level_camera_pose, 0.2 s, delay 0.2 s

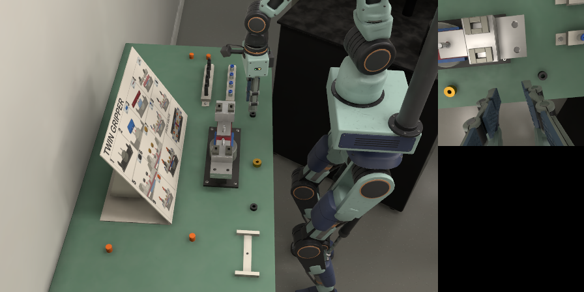R 111 1017 1149, 0 100 -1, -11 1 99, 36. Base. Camera 1144, 1 73 69, 100 -1 0
R528754537500600499489501599036 B500500500

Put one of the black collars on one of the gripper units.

R531768553500600499481501598036
